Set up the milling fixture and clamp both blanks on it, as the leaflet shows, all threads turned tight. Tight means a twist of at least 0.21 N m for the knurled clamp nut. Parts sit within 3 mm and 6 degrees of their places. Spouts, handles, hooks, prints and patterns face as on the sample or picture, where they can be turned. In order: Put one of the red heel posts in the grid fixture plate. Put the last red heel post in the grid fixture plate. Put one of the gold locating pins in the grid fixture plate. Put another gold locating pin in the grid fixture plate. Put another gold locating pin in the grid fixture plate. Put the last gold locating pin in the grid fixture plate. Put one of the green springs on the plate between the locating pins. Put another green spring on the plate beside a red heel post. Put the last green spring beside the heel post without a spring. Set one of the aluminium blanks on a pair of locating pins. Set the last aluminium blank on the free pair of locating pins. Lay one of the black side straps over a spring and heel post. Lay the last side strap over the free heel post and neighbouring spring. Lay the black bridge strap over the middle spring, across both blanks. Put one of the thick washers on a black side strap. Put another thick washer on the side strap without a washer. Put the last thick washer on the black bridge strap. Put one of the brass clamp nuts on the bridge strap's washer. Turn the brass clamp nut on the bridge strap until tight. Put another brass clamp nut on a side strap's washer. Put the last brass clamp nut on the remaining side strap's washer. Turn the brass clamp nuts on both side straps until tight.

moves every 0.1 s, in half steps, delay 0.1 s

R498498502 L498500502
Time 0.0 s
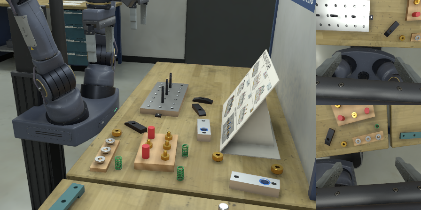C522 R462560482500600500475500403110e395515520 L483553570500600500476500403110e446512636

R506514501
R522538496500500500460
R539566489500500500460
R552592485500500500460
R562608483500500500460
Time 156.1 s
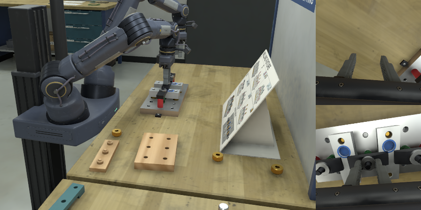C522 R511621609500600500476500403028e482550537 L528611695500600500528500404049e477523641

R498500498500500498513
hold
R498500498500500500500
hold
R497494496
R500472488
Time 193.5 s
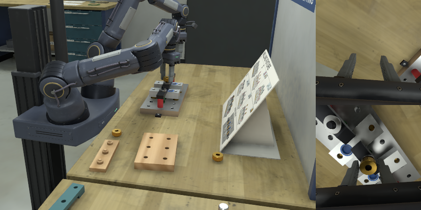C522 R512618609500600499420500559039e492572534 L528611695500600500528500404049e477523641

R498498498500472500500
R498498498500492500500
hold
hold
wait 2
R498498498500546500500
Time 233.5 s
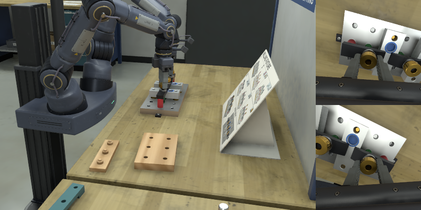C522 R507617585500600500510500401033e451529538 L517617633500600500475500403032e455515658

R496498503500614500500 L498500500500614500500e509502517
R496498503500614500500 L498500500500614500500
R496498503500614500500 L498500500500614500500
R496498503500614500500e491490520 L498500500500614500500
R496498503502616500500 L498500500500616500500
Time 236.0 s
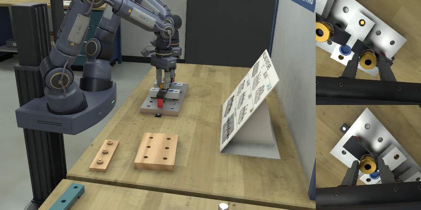C522 R507617585500600500439500579039e444521556 L516617633500600500469500595038e460518670

hold
R498498498500492500500 L498498498500492500500
R498498500500454500500 L498498500500454500500e498496486
R498498500500412498500 L498498500500412500500
R498500498500390498500 L498498498500390500500
R498500498500384500500 L498500498500384500500
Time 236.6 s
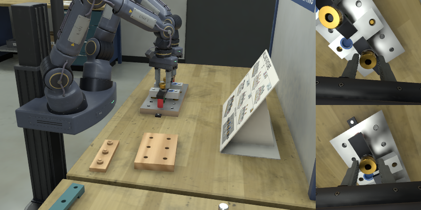C522 R507617585500600500407501538039e445522553 L516617633500600500426500567038e459517668

R498498500500386500500 L498498500500386500500
R498498500500384500500 L498498500500384500500
R498498500500386500500 L498498500502388500500
R498500500500386500500 L498500498502386500500e493496473
R498500500500388500500 L498500498500386500500
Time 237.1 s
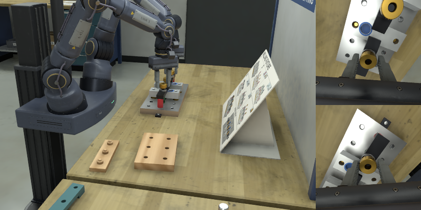C522 R507617585500600500420500440039e447524546 L516617633500600500404500471038e458516663

R498500498500384500500e515518469 L498498500500384498500
R498498498500386500500 L498498500500386500500
R498498500500384500500 L498498498500384500500
R498498500500386500500 L498498500500386500500
R498500500500386500500 L498498500500386498500e490498465
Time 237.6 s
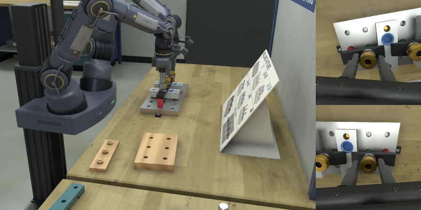C522 R507617585500600500511500401039e450528539 L516617633500600500476500403038e455515657

R498500500500386500500 L498500500500386500500
R498500500500388500500 L498500500500388500500
R498498500500386500500e515522473 L498498500500386500500
R498498500500386498500 L498498500502388500500
R498498498500386498500 L498498500502386500500
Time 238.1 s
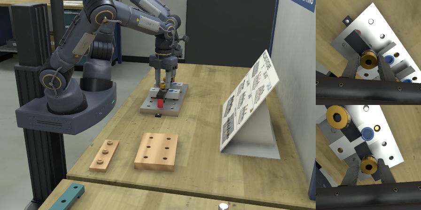C522 R507617585500600500591500458039e454533532 L516617633500600500571500430038e452515647

R498500500500384500500 L498498500500384498500
R498500500500384500500 L498498500500384498500e488508443
R498500500500384500500e518530476 L498500500500384500500
R498500498500388500500 L498500498500388500500
R498498500500388500500 L498498500500388498500
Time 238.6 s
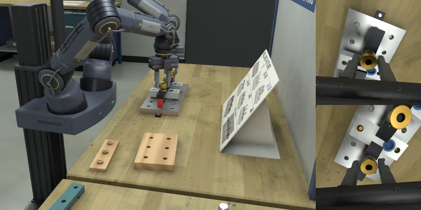C522 R506617585499600500582500558039e458540527 L516617633500600500596500526038e449518633

R498498502500386498500 L498498500500388498500
R498498502500386498500e518532478 L498500500500386500500
R498500500500388500500 L498500500500388500500
R498500498500398500481 L498498500500398500481
R498500500500434500500 L498498500500434500500
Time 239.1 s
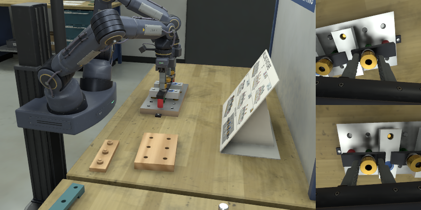C522 R506617585500600500497500600039e462547522 L516617633500600500531500595038e447524617

R498498502500468500500 L498498502500470500500
R498498502 L498500502500492500500
hold
hold
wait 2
R498500500500546500500 L498500500500546500500
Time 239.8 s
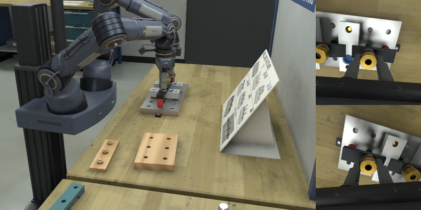C522 R507617585500600500483500599032e462548521 L516617633500600500517500599032e447525615

R498500500500592500500 L498500500500592500500
R498500500500614500500e487474517 L498500500500616500500
R498500500500614500500 L498500500500614500500
R498500500500616500500 L498500500500616500500
R498500500500614500500 L498500500500614500500
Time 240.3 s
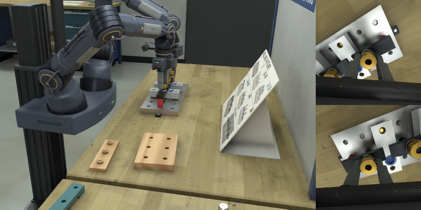C522 R507617585500600500561500579032e458541526 L516617633500600501584499554032e448519630

R498500500500616500500e487478519 L498500500500616502500
R498500500500616500500 L498500500500616502500
R498500498500614500500 L498500500498612502500
R496500499500614500500 L498500500498614502500
R496500499498616500500 L498500500498616500500
